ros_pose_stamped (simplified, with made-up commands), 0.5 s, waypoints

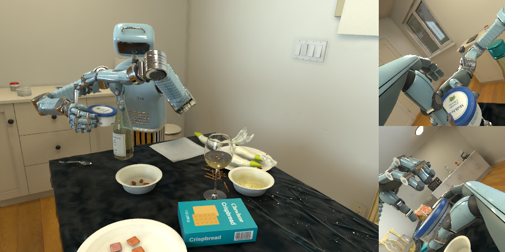R 601 96 223, -25 97 -6, 96 26 11, 85, tips 15 43 129, 25 149 129, 6 140 127, -11 139 123, -28 144 107. L 604 121 282, -6 -27 -96, 6 96 -28, 108, tips 16 -17 124, 25 -160 125, 6 -161 124, -11 -161 119, -28 -160 99. Camera 1392 630 513, -91 -24 -33, -27 96 4
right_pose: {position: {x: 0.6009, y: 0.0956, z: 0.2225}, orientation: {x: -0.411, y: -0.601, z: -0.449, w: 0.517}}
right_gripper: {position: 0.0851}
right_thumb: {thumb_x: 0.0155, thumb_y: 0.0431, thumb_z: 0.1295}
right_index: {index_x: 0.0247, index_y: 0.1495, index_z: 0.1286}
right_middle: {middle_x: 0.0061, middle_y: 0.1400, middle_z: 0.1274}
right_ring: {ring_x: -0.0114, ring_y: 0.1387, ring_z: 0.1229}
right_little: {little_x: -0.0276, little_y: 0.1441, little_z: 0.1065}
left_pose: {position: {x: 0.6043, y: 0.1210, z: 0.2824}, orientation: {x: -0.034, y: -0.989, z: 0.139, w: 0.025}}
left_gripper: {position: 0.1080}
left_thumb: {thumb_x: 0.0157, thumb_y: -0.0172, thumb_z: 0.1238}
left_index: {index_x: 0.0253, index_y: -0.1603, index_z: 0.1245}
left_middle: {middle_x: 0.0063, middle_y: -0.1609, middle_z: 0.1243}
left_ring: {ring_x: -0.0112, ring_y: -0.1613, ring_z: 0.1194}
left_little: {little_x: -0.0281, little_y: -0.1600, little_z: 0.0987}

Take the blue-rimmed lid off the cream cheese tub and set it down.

right_pose: {position: {x: 0.6007, y: 0.0957, z: 0.2229}, orientation: {x: -0.411, y: -0.601, z: -0.449, w: 0.517}}
right_gripper: {position: 0.0697}
right_thumb: {thumb_x: 0.0167, thumb_y: 0.0580, thumb_z: 0.1302}
right_index: {index_x: 0.0237, index_y: 0.1349, index_z: 0.1316}
right_middle: {middle_x: 0.0065, middle_y: 0.1276, middle_z: 0.1273}
right_ring: {ring_x: -0.0114, ring_y: 0.1385, ring_z: 0.1229}
right_little: {little_x: -0.0276, little_y: 0.1441, little_z: 0.1066}
left_pose: {position: {x: 0.6038, y: 0.1168, z: 0.2533}, orientation: {x: -0.036, y: -0.989, z: 0.141, w: 0.026}}
left_thumb: {thumb_x: 0.0159, thumb_y: -0.0172, thumb_z: 0.1238}
left_index: {index_x: 0.0252, index_y: -0.1604, index_z: 0.1245}
left_middle: {middle_x: 0.0063, middle_y: -0.1612, middle_z: 0.1243}
left_ring: {ring_x: -0.0111, ring_y: -0.1616, ring_z: 0.1193}
left_little: {little_x: -0.0280, little_y: -0.1600, little_z: 0.0986}
